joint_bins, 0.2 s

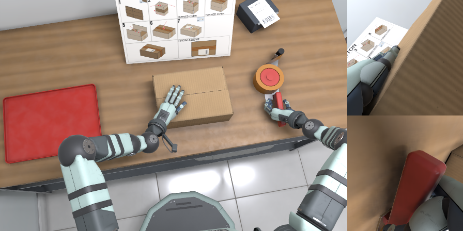R joints 102 40 -10 85 -49 5 -154, 535 -382 21, 82 -21 -53, 1 94 -35, 40, tips 13 12 104, 17 64 105, 3 65 105, -10 66 102. L joints 97 17 30 102 -23 43 -67, 542 24 56, 38 -21 -90, -77 46 -43, 25, tips 47 -87 62, 23 -120 81, 4 -129 85, -15 -122 82. Torso joints 781. Base. Camera 213 64 1222, 25 -3 -97, -11 -99 1

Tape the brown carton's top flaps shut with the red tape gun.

128 128 128 129 128 128 128 112 128 128 128 127 126 128 128 127 128 128 127 128 128 128 128 129 128 128 128 31 127 128 128 128 128 128 128 128 128 128 129 129 128 128 128 128
